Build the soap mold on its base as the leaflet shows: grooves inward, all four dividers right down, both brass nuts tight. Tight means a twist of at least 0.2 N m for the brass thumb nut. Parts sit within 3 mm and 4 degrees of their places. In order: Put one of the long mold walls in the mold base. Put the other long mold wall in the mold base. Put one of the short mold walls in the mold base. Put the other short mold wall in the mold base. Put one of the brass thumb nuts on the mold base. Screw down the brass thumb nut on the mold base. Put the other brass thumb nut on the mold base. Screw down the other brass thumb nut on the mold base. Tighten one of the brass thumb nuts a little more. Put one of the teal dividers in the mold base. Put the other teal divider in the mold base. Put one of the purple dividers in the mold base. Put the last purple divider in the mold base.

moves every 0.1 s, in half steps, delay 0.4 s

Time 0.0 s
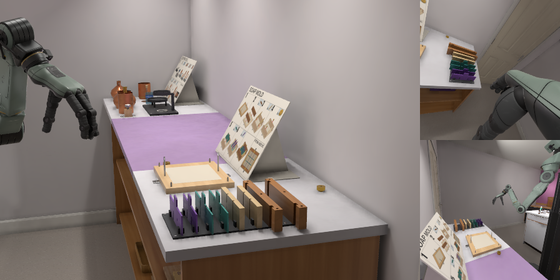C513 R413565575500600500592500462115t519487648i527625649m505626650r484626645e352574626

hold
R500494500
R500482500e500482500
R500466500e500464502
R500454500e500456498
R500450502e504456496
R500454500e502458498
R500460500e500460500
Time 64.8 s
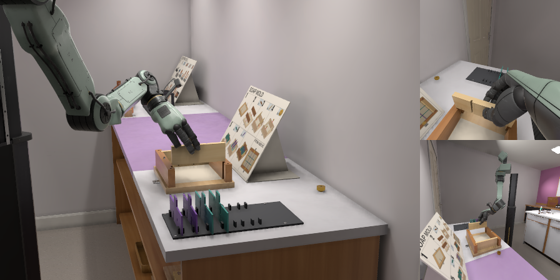C513 R485599662548587513525500403008t519542648i530569650m508569650r487551567e419559602

R496504500
R496504498500502498500
R498502498
R500502498
R500504500
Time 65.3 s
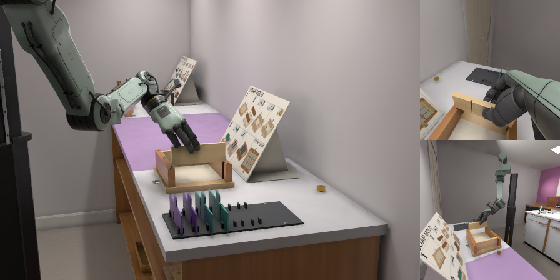C513 R485599662549586512524500403008t519542648i530569650m508569650r487551567e419559603

R500508500
R498508500
R498506498
R500504498
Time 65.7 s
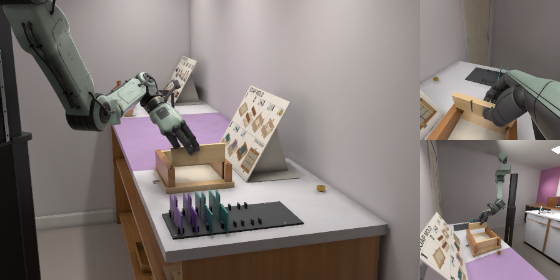C513 R485600662550586512524500403008t519542648i530569650m508569650r487551567e419559603

R500502500
R500502500
hold
hold
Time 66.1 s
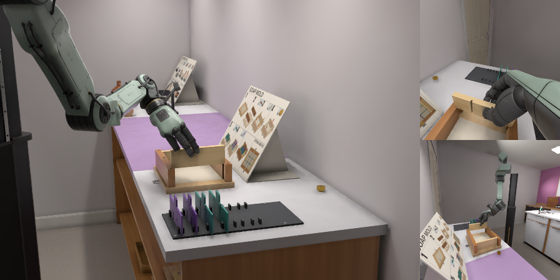C513 R485602662550586512524500403008t519542648i530569650m508569650r487551567e419559602

hold
hold
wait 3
R500516500500500502500
R502532500
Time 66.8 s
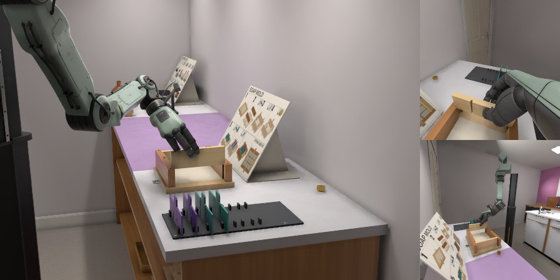C513 R485602662550586512524500403008t519542648i530569650m508569650r487551567e419559602

R502536500
R500534500
R498534500
R498532500
R500524500
R500516500
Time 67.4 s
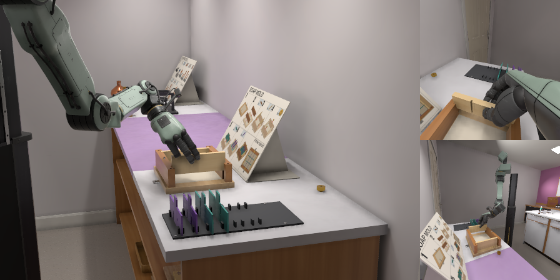C513 R485608662549586512524500403008t519542648i530569650m508569650r487551567e419559603

hold
R500502498
hold
hold
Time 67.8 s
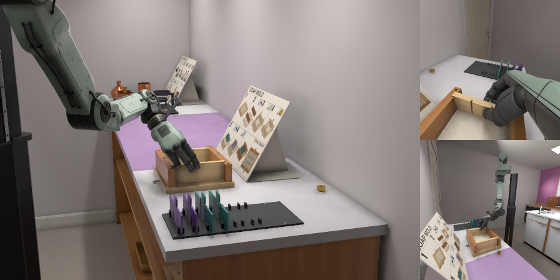C513 R485615662549586512524500403008t519542648i530569650m508569650r487551567e420559603

hold
R500500500t501511497i499495499m500495498
R500498500t501500500i500499500m500499500
Rt500499500i500501500m500501500
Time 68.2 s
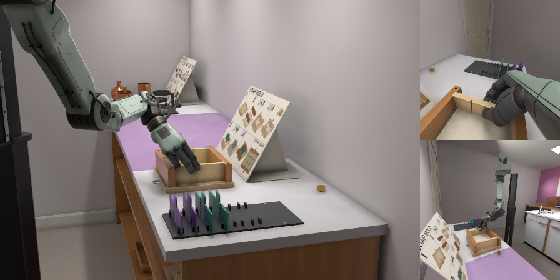C513 R485616662549586512524500403008t520542648i530569650m508569650r487551567e420559603

hold
Rt500500499i500501500m500501500
R500496500i500501500m500501500
R500484500t500496500i500505500m500505500r500500501
R500470500t500494501i500506500m500507500r500498506
R500462498m500505500r500497508
R500462498t500498501i500503500r500497508
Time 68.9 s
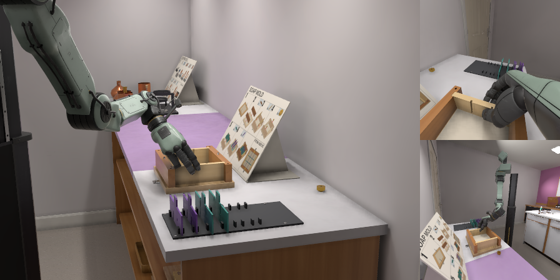C513 R485616662549586512524500403013t520539648i531571650m508571650r487551567e420559603

R500472500r500499506
R500482500t500501500r500500504
R500492500r500501503
hold
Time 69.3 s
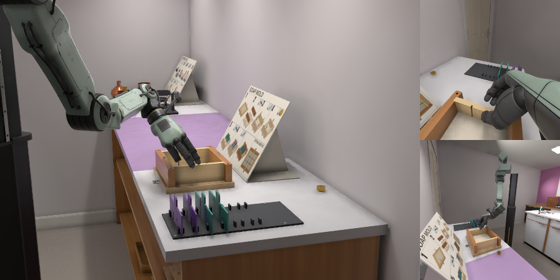C513 R485610662549586512524500403024t519534649i531576650m508577650r487549572e419559603

Rr500500501
hold
hold
Rt500495501i500507502m499496497
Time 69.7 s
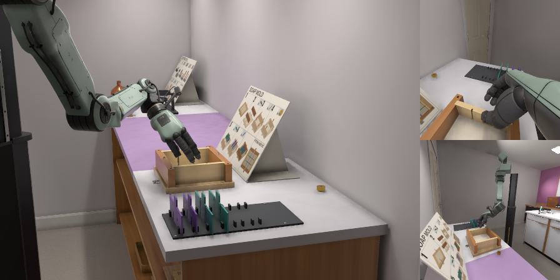C513 R485606662549586512524500403024t519534649i531578650m508577650r487549579e419559602

Rt499481502i497522503m498482483
Rt500465501i493536501m499478463
Rt500461498i494534498m500482452
Rt501471496i493524495m501493464
Ri495511496m501498482
Rm501499493
Rm500500495
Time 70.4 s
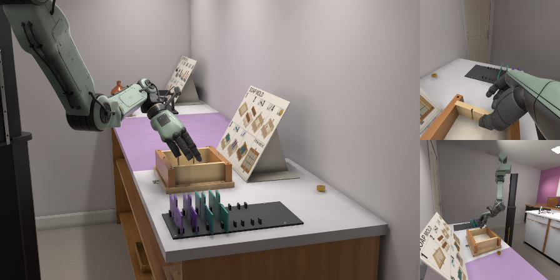C513 R485606662549586512524500403046t519515651i528601654m506559630r487548580e419559603

hold
Rm500501498
R504498500498500500500t500507501i500499500
R522496498498498500500t500510501i500496500
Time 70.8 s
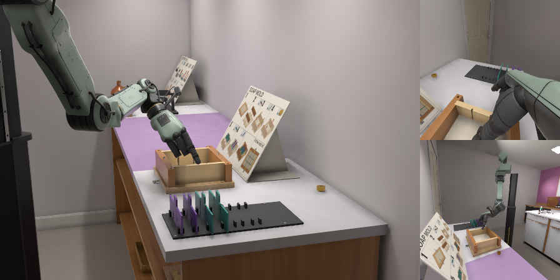C513 R485606662549586512524500403080t520487647i520621650m508552593r487548580e419559603

R546492494498494498500t499512501i499494500
R573484486498484496500t499511500i499495498
R595476478500474494500t500511500
R606470474501468492500t500511500i500499498
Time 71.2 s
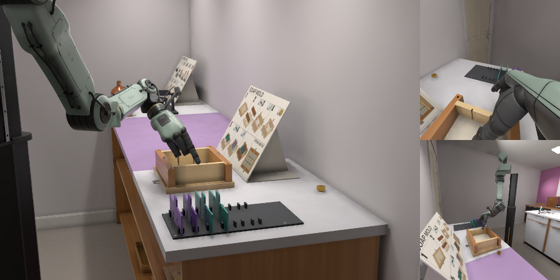C513 R485605662549586512524500403078t520488648i520619650m508552589r487548580e420559603

R612464473503462492500t500511500i500497499
R612464471503460492500t500511500i500493500
R612464471503462490500t500511500i500490500
R614466475505462490500t500510500i500490500
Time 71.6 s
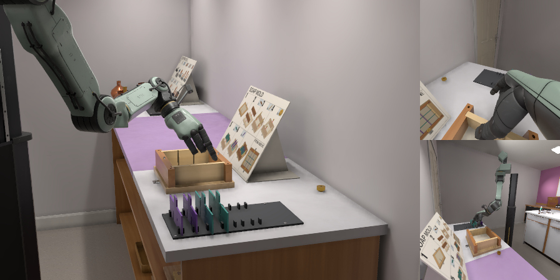C513 R501602660549586516535498406058t519504648i519609651m508552589r487548580e424560599

R616470475507460491500t500509500i500490500
R617476477508460493500t500506500i500489500
R619480479509460493500t500501500i500489500
R621488484510460495500t500502500i500495500
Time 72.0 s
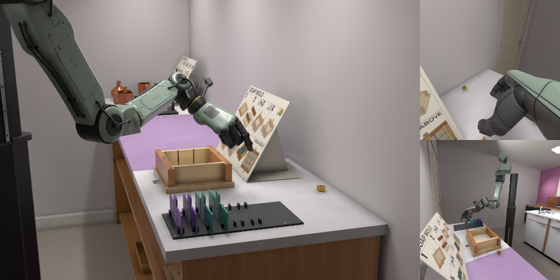C513 R525595655546583531560497420041t519517649i519602650m508552589r487548580e430564589

R619498489510460497500t500499500i500499500
R606504494510466497500t501506499i501494499m500500499r500500499
R590510497508472499500t501500500i500498500m500500501r499500500
R576514500508476499500t500504500i500496500m499500500r500500499
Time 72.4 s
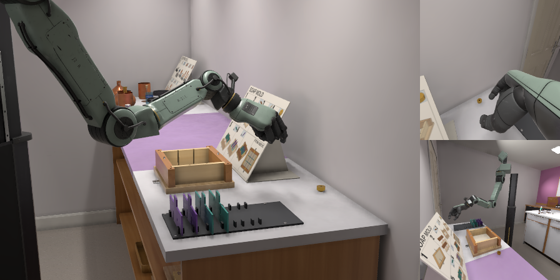C513 R551589651537579548581497442026t519526649i519589650m508552589r487548580e440564581

R566516503506484498500t500498500i500501500m500500501r500500501
R552518504504492498500t500499500i500501500
R534514503502496500500
R520510502
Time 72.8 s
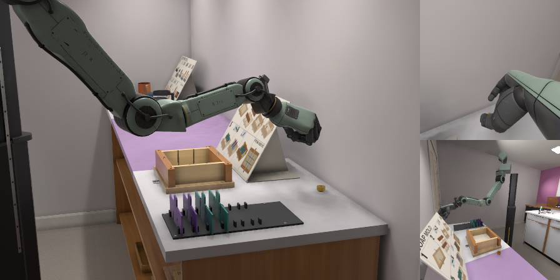C513 R574591650523576561594500465021t520528648i520584650m508552589r486548579e457555579

hold
hold
R498500500
R500506502e498508502
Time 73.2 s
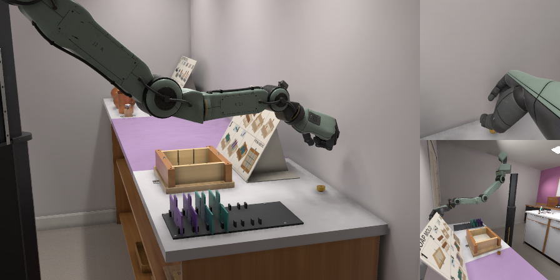C513 R585594651517574565596500474022t520527648i520585650m508552590r486548580e469545580

R500518502e498520500
R500532500e498532500
R500542500e500538500
R500552500e500540500
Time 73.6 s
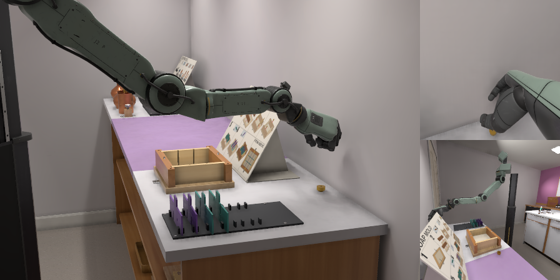C513 R586595651518574565596500473022t520527648i520585650m508552590r486548580e470543581

R500550500e500542500
R500544500e500544500
R500542500e498544500
R500542500e500542500
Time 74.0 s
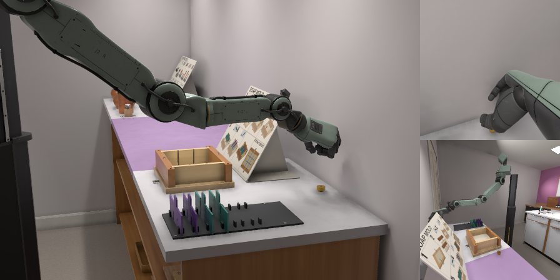C513 R586602651517574564596500473022t520527648i520585650m508552590r486548580e470549581

R500542500e500542500
R500542498e498544500
R500536498e498546498
R500522500e496540498
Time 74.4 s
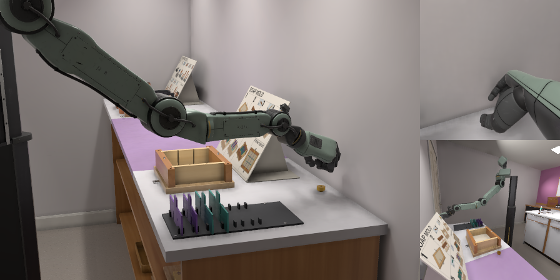C513 R586612651518574565596500473022t520527648i520585650m508552590r486548580e470559581

Re498518500
hold
hold
hold
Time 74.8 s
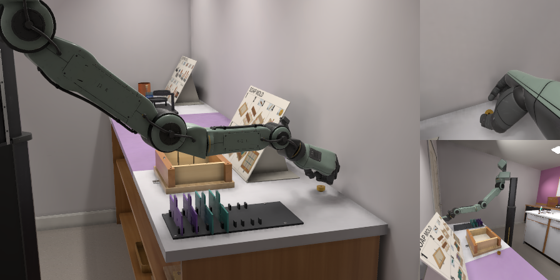C513 R586622651518574565596500473022t520527648i520585650m508552590r486548580e470569581

hold
R500508500
R500518502500500498500
R500524502
